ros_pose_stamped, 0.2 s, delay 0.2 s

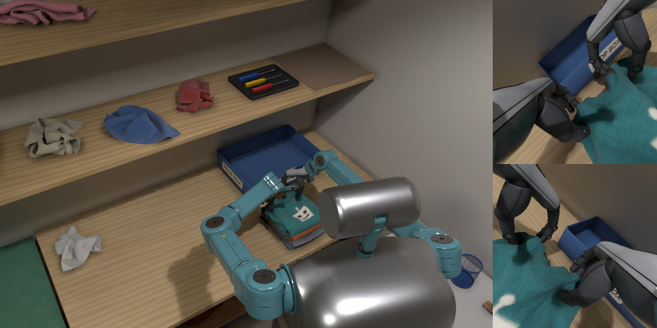R 656 -70 96, -14 11 -98, 84 55 -6, 40, tips 15 19 124, 21 74 125, 4 74 125. L 612 41 94, -6 -15 -99, -99 -11 7, 40, tips 15 -19 124, 21 -74 125, 4 -74 126. Base. Camera -502 474 1311, 73 -22 -65, -26 -97 4
right_pose: {position: {x: 0.6559, y: -0.0704, z: 0.0958}, orientation: {x: -0.476, y: -0.875, z: -0.014, w: 0.086}}
right_gripper: {position: 0.0405}
right_thumb: {thumb_x: 0.0153, thumb_y: 0.0186, thumb_z: 0.1240}
right_index: {index_x: 0.0209, index_y: 0.0740, index_z: 0.1252}
right_middle: {middle_x: 0.0042, middle_y: 0.0742, middle_z: 0.1248}
left_pose: {position: {x: 0.6120, y: 0.0414, z: 0.0943}, orientation: {x: 0.744, y: -0.664, z: 0.029, w: 0.076}}
left_gripper: {position: 0.0400}
left_thumb: {thumb_x: 0.0150, thumb_y: -0.0194, thumb_z: 0.1245}
left_index: {index_x: 0.0211, index_y: -0.0743, index_z: 0.1254}
left_middle: {middle_x: 0.0042, middle_y: -0.0744, middle_z: 0.1255}
base: {forward: 0.0000, left: 0.0000, turn_left: 0.000}

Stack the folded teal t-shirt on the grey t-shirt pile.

right_pose: {position: {x: 0.6587, y: -0.0708, z: 0.1050}, orientation: {x: -0.476, y: -0.875, z: -0.014, w: 0.086}}
right_gripper: {position: 0.0401}
right_thumb: {thumb_x: 0.0152, thumb_y: 0.0191, thumb_z: 0.1240}
right_index: {index_x: 0.0208, index_y: 0.0739, index_z: 0.1257}
right_middle: {middle_x: 0.0042, middle_y: 0.0743, middle_z: 0.1247}
left_pose: {position: {x: 0.6146, y: 0.0430, z: 0.1045}, orientation: {x: 0.744, y: -0.663, z: 0.030, w: 0.076}}
left_thumb: {thumb_x: 0.0151, thumb_y: -0.0191, thumb_z: 0.1248}
left_middle: {middle_x: 0.0044, middle_y: -0.0743, middle_z: 0.1255}
